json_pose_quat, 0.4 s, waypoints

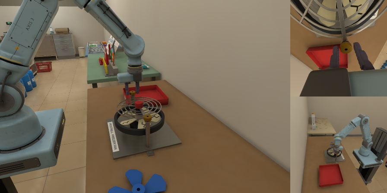R 528 54 142, 1 0 -100, -100 0 -1, 35. Base. Camera 356 -621 429, 28 87 -41, 95 -31 -2
{"arm": {"position": [0.528, 0.054, 0.142], "rotation": [0.004, -0.707, 0.707, -0.001], "gripper": 0.035}, "base": [0.000, 0.000, 0.000]}

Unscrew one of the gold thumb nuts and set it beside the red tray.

{"arm": {"position": [0.521, 0.040, 0.142], "rotation": [0.001, -0.310, 0.951, 0.001]}}
